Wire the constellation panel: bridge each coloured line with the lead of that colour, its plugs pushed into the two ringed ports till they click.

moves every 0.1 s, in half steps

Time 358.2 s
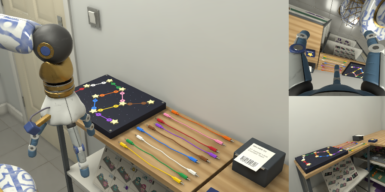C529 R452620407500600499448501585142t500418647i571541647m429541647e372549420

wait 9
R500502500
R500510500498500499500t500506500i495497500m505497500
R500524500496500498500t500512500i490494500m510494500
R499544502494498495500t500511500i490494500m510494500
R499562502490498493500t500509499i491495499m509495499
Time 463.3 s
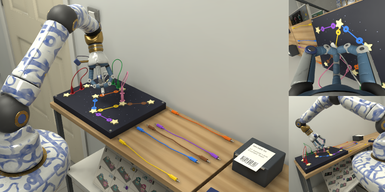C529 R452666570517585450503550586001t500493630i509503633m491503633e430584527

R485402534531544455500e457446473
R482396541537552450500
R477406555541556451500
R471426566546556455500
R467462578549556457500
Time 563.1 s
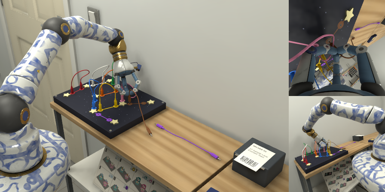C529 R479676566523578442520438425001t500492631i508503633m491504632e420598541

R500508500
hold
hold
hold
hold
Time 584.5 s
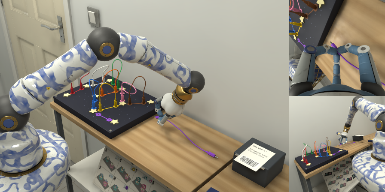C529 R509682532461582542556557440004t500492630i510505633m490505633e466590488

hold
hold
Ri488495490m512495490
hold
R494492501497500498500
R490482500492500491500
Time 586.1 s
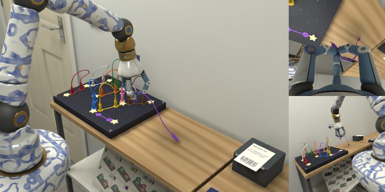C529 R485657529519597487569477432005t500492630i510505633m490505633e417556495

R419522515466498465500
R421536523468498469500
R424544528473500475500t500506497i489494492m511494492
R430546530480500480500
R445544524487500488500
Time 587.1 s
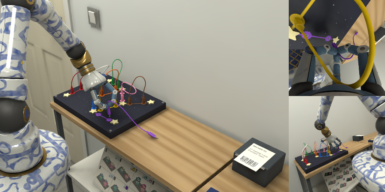C529 R459673538546580462558440444001t500493630i509504632m491504632e403563515

hold
hold
hold
hold
hold
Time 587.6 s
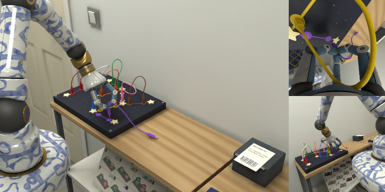C529 R460673538546580462558441444001t500493630i509504632m491504632e403563515

hold
hold
hold
hold
R503500500507500510500
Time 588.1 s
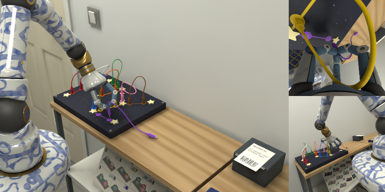C529 R460673538546581462558441444001t500493630i509504632m491504632e403563514

R504500498514500518500
R504500495512500517500
R501502498507500510500
R500506500
R500510500
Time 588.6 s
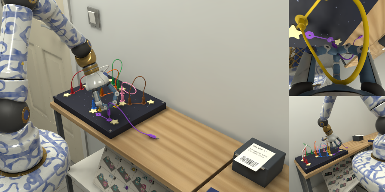C529 R460674538536588469564452440001t500493630i509504632m491504632e406561510

R500512500
R500510500
R500508500
R500508500
hold
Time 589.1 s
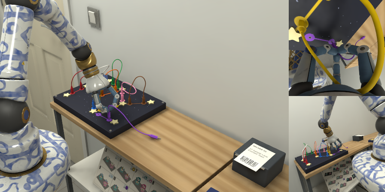C529 R460677538536588469564452440001t500493630i509504632m491504632e406562512

hold
R501500498
hold
hold
hold
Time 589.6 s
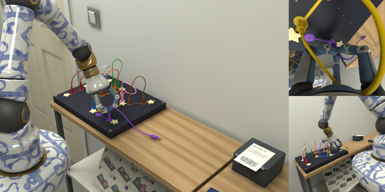C529 R460677537536588469564452440001t500493630i509504632m491504632e407562512

hold
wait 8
R500506500
R500510500
R500512500502500501500
R500514500
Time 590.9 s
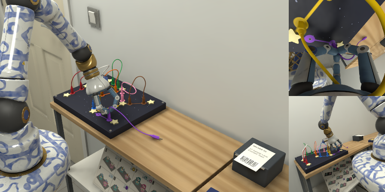C529 R460679537536588469564452440001t500494629i509504632m491504632e407562513

R500518500
R500520500e510508510
R501520498
R504520498
R503516500
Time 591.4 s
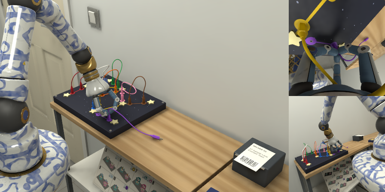C529 R459681538536588470564453439002t500495628i509505631m491506631e408563514

R503512500
R504504498
R504496498
R504494498
R501496498
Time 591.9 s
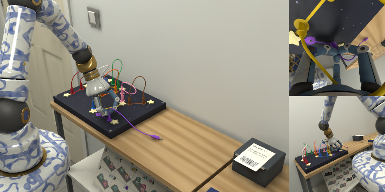C529 R460680538536588470564453439001t500493629i509504632m491504632e408563513

hold
hold
hold
R501496498t500502499i491496493m509496493
R500494500t500493501i500502497m499501497
R498492503t500483504i511508500m489508500
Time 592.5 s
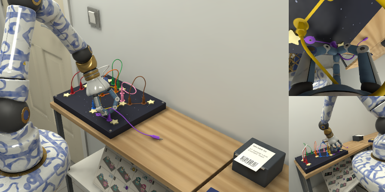C529 R460680537536588469564453439002t500492630i509503632m491503632e408562513

R494486505t500480503i515511501m485511501
R487474510499498502500i514509502m486510502
R484458515498492503500m492505501
R480440520490476507500
R478428519483458512500m499500500
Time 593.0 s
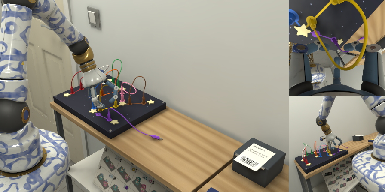C529 R456670541536588470570453447039t500472633i524514632m476514633e406559508

R485420516474436518500
R500422507467418525500
R524438491463410527500
R548460476461408526500
R570480460459408525500
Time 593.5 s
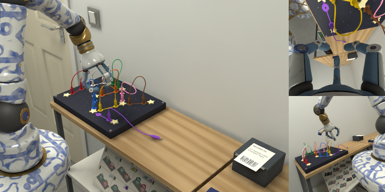C529 R460653540539587471592466522040t500472633i524514632m476514633e406554496

R584494450459408525500
R589500447459408525500
R591502445459408525500
R589500447458408523500
R588502446456408522500
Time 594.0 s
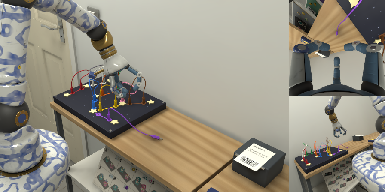C529 R483652526542586473543507590040t500472633i524514632m476514633e412553491

R577512453456410522500
R566528462456410522500
R546552475454410521500
R525576483454410521500
R510590493456412519500
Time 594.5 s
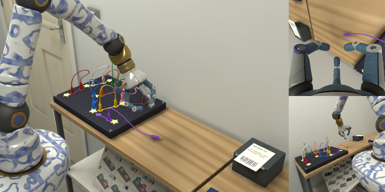C529 R498663517546585474461545580040t500472633i524514632m476514633e422557493

R504596498458418519500
R501588498465434517500
R504572498474450511500
R505548496485468506500
R504528498492484504500
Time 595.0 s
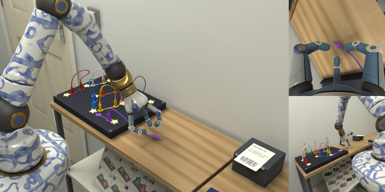C529 R500683516548584476422554532040t500472633i524514632m476514633e432564502

R502512497
R501504498
R500500500
hold
Rt500504500i498499500m503499500
R506504499t500506500i496497500m504497500
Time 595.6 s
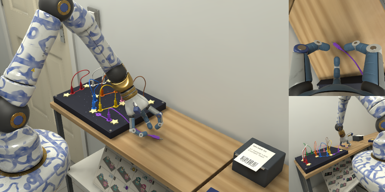C529 R500685516548584476421554530039t500473633i524514632m476514633e433565503

R512510497500498500500m504497500
R512516497t500504500i496498500m504497500
R507518498t500503500i496498500m505498500
R503520500i496498500m505498500
R501518498t500503500i496498500m505498500
